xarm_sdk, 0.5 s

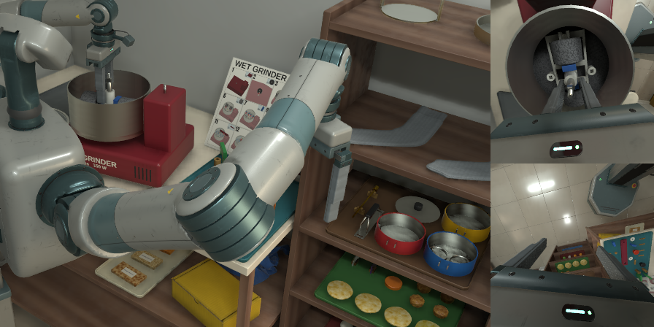R 400 -450 386, 0 0 -100, 0 100 0, 128. L 418 438 201, -2 3 -100, -78 -62 0, 37. Base. Camera -260 -1080 1012, 54 66 -53, 80 -60 7
right.set_servo_cartesian([400.0, -450.3, 386.4, 180.0, -0.1, 180.0])
right.set_gripper_position(850)
left.set_servo_cartesian([418.1, 438.4, 200.8, -179.9, 2.0, -51.4])
left.set_gripper_position(247)
base.move(0.0, 0.0, 0.0)

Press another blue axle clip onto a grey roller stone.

right.set_servo_cartesian([400.1, -450.2, 385.9, 179.9, -0.1, 180.0])
left.set_servo_cartesian([436.7, 419.5, 287.0, -180.1, 1.8, -49.3])
left.set_gripper_position(248)
